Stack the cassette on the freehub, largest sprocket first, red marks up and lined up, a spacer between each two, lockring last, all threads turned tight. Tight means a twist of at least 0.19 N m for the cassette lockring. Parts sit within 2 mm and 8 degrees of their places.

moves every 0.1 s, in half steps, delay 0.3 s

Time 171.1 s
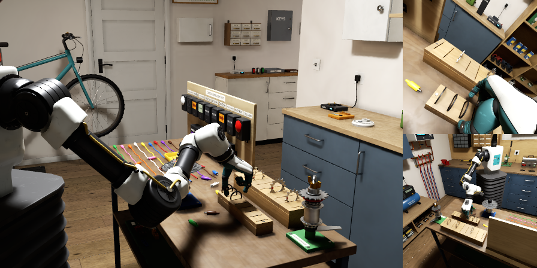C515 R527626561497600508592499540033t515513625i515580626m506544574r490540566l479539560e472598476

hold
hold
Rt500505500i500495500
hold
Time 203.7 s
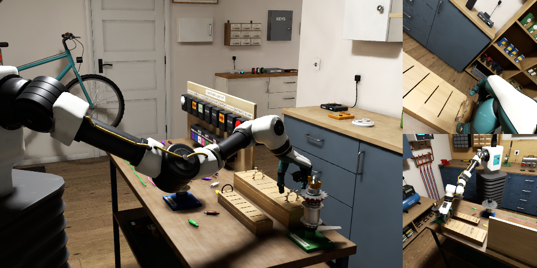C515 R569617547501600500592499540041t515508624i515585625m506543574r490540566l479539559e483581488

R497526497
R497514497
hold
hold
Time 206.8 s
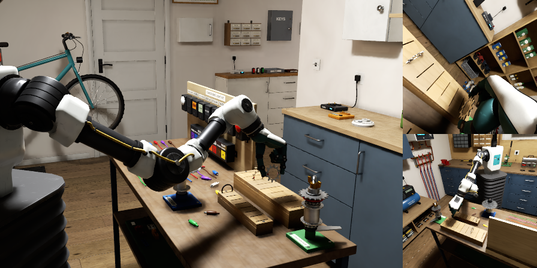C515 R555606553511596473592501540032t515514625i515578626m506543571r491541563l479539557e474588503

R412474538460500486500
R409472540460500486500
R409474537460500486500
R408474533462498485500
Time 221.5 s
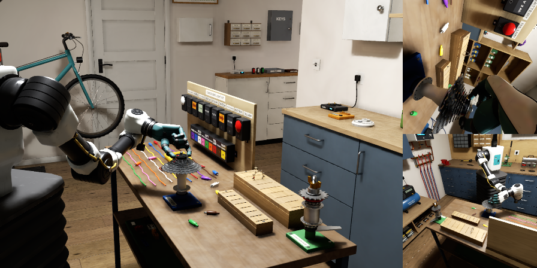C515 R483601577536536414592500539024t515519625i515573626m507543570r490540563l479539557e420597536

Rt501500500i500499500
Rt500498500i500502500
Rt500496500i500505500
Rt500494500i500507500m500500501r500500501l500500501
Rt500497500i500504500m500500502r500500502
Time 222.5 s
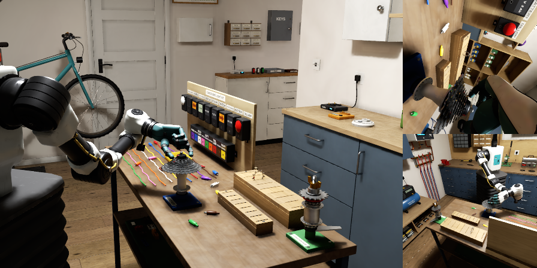C515 R483601577536537414592501539033t515514625i515580626m506543572r490540565l479539558e420597536

R497448541511500504500
R515456541519502508500
R538472531528502513500
R557490516534500516500
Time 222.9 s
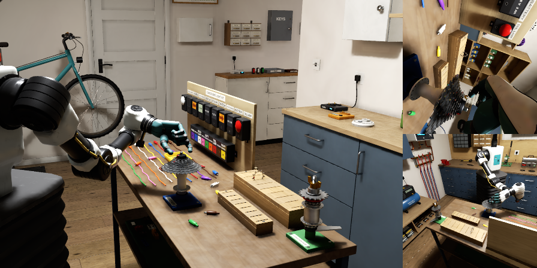C515 R482597580536537414592501539034t515513625i515581626m506543574r490540566l479539559e420594539

R566498511538500515500
R567502510538500515500
R568504512538500515500
R570508510538498515500
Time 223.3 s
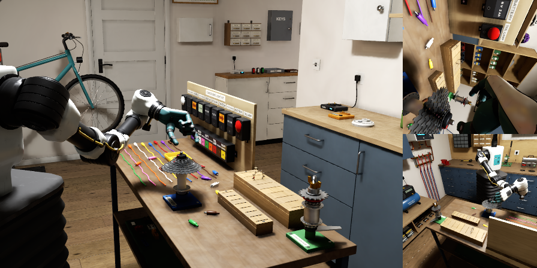C515 R487593586532551420592501538038t515510625i515584626m506543574r490540566l479539559e426586544

R573510508538498515500
R573510505538500515500
R575512501538500515500
R577516497540500514500
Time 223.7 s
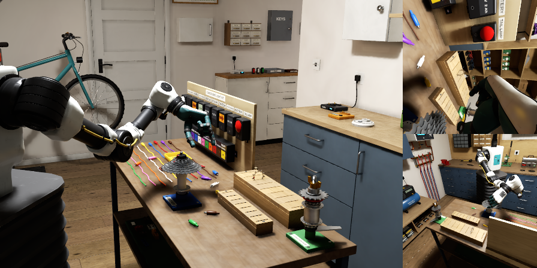C515 R501595589525573436592502539038t515510625i515584626m506543574r490540566l479539559e435583543

R576518495540500514500
R573518495540500514500
R570518495538500515500
R566518496537498514500
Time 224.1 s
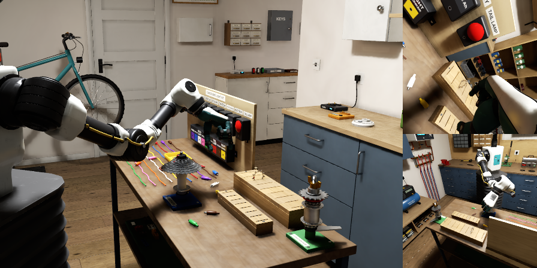C515 R516598591516589457592502539038t515510625i515584626m506543574r490540566l479539559e447582538

R562518497537498514500
R559516496538498515500
R556514496540500514500
R556518493540502514500
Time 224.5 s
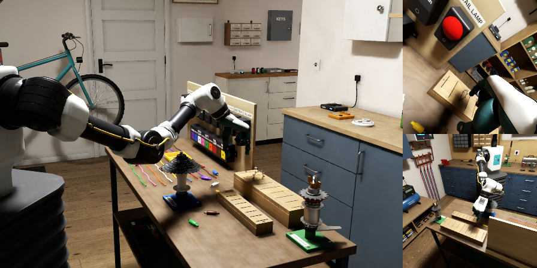C515 R530603592506598482592501540038t515510625i515584626m506543574r490540566l479539559e458581531

R552528491537502514500
R541538490529502510500
R521544494517502505500
R503536497
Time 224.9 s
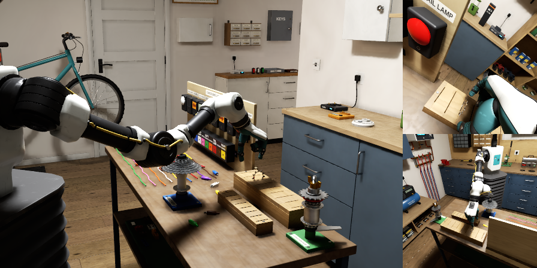C515 R544608592495599511591500540038t515510625i515584626m506543574r490540566l479539559e467580522

hold
R496502498
hold
hold
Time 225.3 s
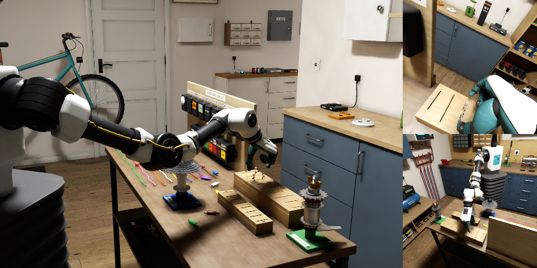C515 R550616592490597524592500539038t515510625i515584626m506543574r490540566l479539559e470581518

hold
hold
R496494498
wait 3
R495510497
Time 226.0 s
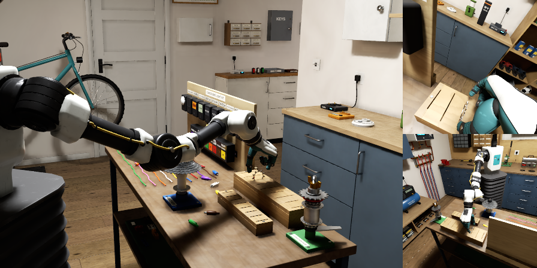C515 R550617592491597524592499539038t515510625i515584626m506543574r490540566l479539559e470581518

R495522497501500502500
R495532497
R496526498
R496516498
hold
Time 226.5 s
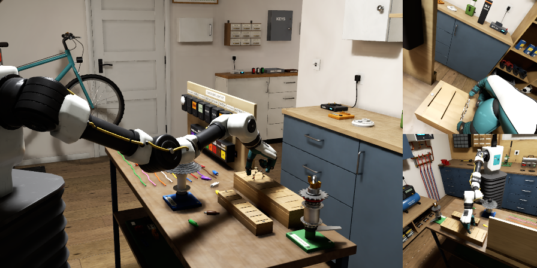C515 R549620592490596525592500539038t515510625i515584626m506543574r490540566l479539559e470582518

R497496497
hold
Rt500510500i500490500
hold
Rt500505499i500495499
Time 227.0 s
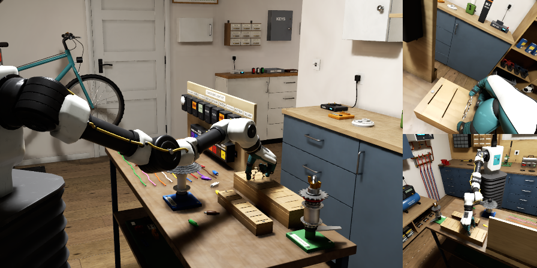C515 R549624592490596525592500539038t515510625i515584626m506543574r490540566l479539559e469582518

Rt500499499i500497499
Rt501501499i501495499m500500499r500500499l500500499
Rm500500498r500500498
Rt500502500m500500497l500500498
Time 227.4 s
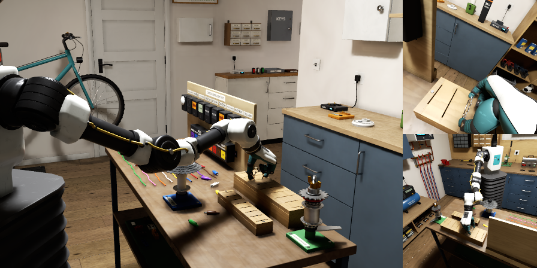C515 R549624592490596525592500539029t515516624i515578626m506543574r490540566l479539559e469582518

Rr500501498
R496496498
hold
hold
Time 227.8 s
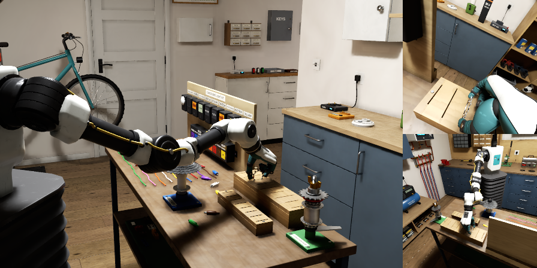C515 R549624592490596525592500539029t515516624i515576625m506543572r490540564l478539558e469582518

R496484498
R496470498
R497456497
R496446498499500498500
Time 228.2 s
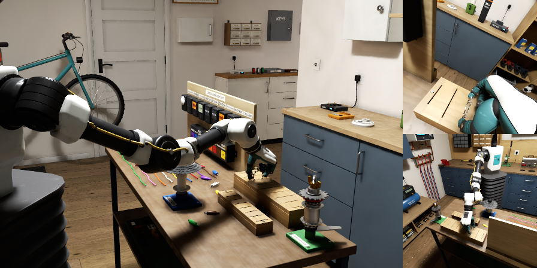C515 R549624592490596525592500539029t515516624i515576625m507543571r490541563l478539557e469582518

R483440498489498496500
R469438499478498492500
R456450500470498488500
R448462496465498485500
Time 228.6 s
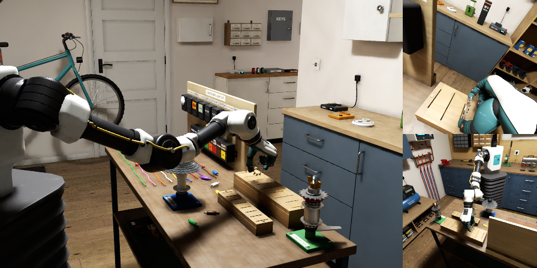C515 R549616592490597524592500539029t515515624i515576625m507543571r490541563l478539557e470581518

R444472494462500485500
R444472491462502485500
R442474488463502483500
R439474488462502482500
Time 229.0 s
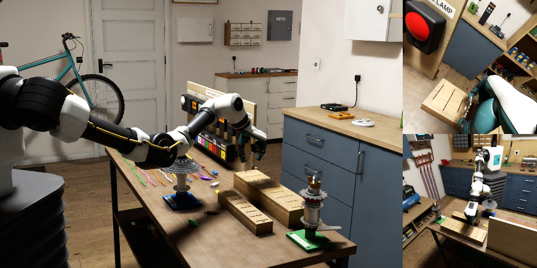C515 R541607591499600503591500540029t515515624i515576625m507543571r490541563l478539557e466582522

R433474487461502483500
R432470488462502485500
R429470488462500485500
R429472488462500485500
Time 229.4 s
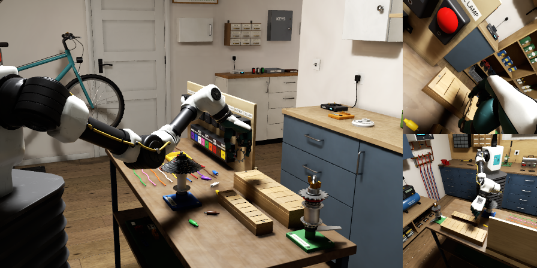C515 R532603588509598481592500539029t515515624i515576625m507543571r490541563l478539557e458584529

R427474487460500486500
R426474485460500486500
R428474484460502486500
R429476482462502485500
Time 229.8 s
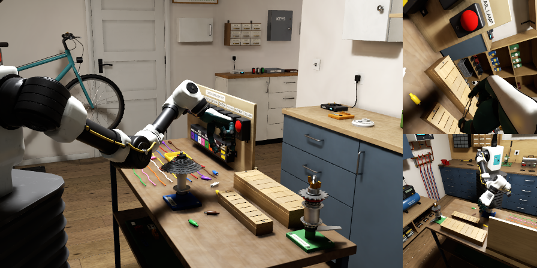C515 R517597584520586454592500538029t515515624i515576625m507543571r490541563l478539557e448586535

R432480483462502485500
R435482483462502485500
R438486483462504485500
R439488485462504485500
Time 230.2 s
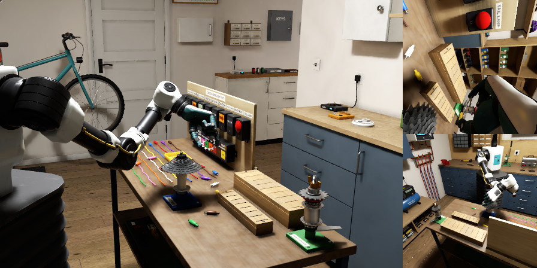C515 R505593581526571435593500538029t515515624i515576625m507543571r490541563l478539557e437588539

R439496488462502485500
R440504489465500485500
R452522492470500488500
R465536495477500490500
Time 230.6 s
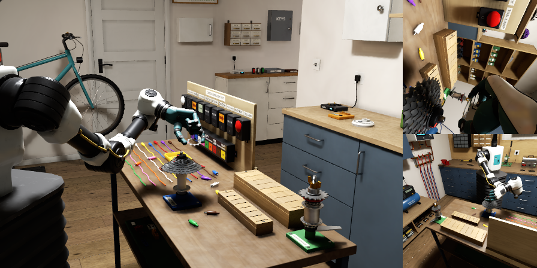C515 R492589577532546417593500536029t515515624i515576625m507543571r490541563l478539557e429591540

R482544497
R493542498496500498500t501503500i500497500m500500499
R497526497
hold
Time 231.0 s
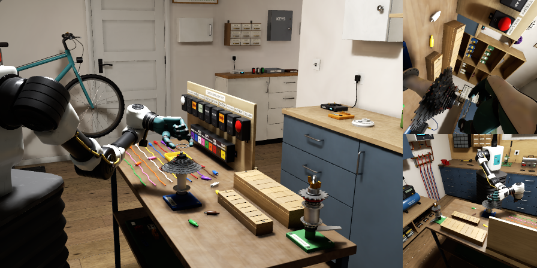C515 R484593576535528411593499536029t515515624i515576625m507543571r490541563l478539557e422595538

hold
R497496500
hold
hold
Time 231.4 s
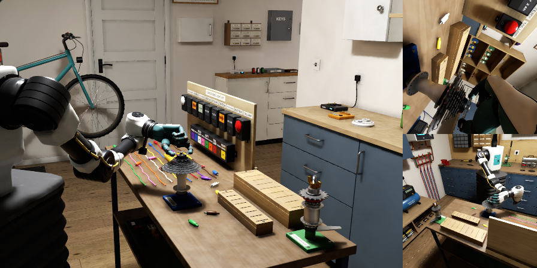C515 R483599576535526410593499536029t516515624i515576625m507543570r490541563l478539557e421596537

R497502500
R497506503498500501500
R497510503
R497508500
R496506498
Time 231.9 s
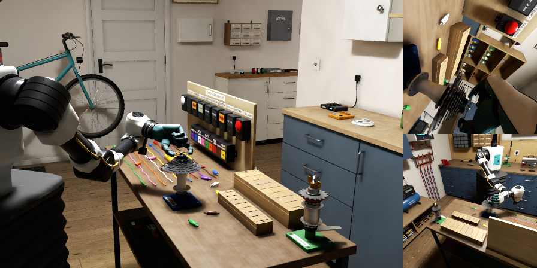C515 R483600576535526410593499536029t516515624i515576625m507543570r490541563l478539557e421596537

hold
hold
R499496498
hold
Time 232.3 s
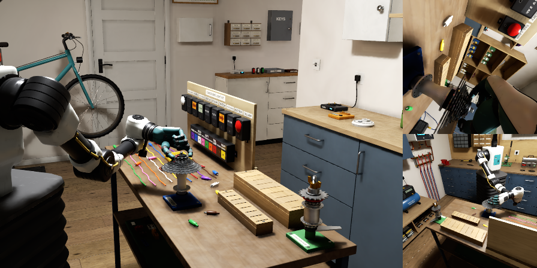C515 R483602576535526410593500536029t516515624i515576625m507543570r490541563l478539557e421596537

hold
Rt500502500i500498500
Rt500501500i500499500
Rt500499500i500501500
Rt500497500i500503500
Rt500495500i500505500
Ri500506500m500500502r500500501l500500501
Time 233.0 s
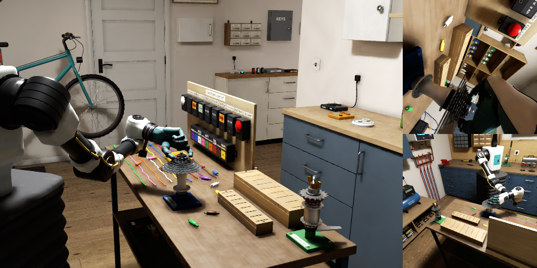C515 R483602576535526410593500536030t516515624i515576626m507543570r490541563l478539557e421596537

Rt500498500i500504500m500500503r500500502l500500502
hold
R496494501t499499500i500501500m500500502
R493480508r500499501l501500501
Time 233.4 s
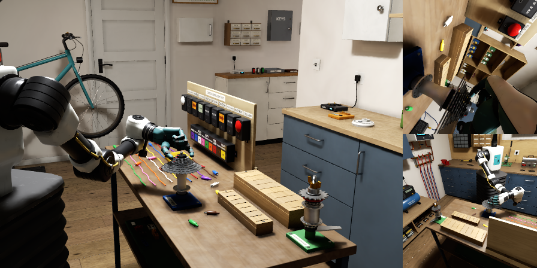C515 R483602576535526410593500536036t516511624i515581626m507543571r490541563l478539557e421596537

R489466519
R486458527
R484462528
R489474519
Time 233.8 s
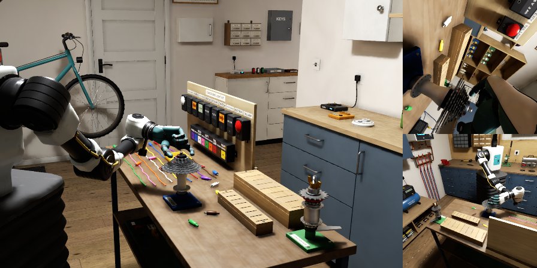C515 R483601577535525410593500536038t515510624i515583626m507543574r490541565l478539559e421595538

hold
hold
hold
R497496497
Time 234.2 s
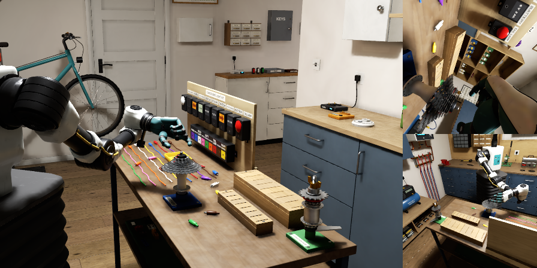C515 R481594582535525410593500536039t515509624i515583626m506543574r490540566l479539560e421589542

hold
Rt500498500i501504500m499500504
Rt500491501i503511501m499502521
Rt500484500i505516500m498523542
Rt501482499i506514499m500555544
Rt501488498i506510498m501553527
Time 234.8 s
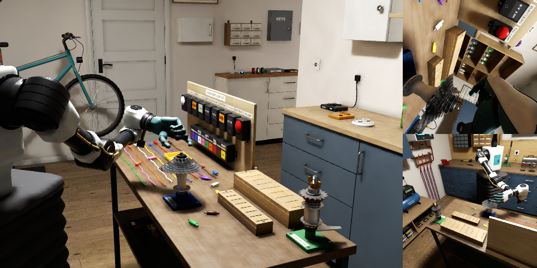C515 R481594582535526410593500536041t515508624i515586626m506543577r490540566l479539560e421589542

Ri504506499m502536508
Rm501517499
Rm500508499
R499494498t500505501i500495501m500495499
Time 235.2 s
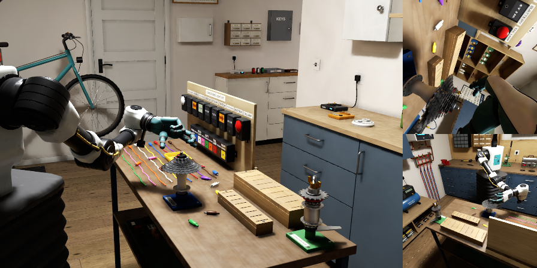C515 R481594582535526410593500536095t515489623i523604625m506595626r490540566l479539560e421589542

R499484498t500511501i500488500m500488500
R497470500t500515501i500490500m500488500
R496464498t499512500i500493499m500488500
R496466498t499511500i500491499m500488500
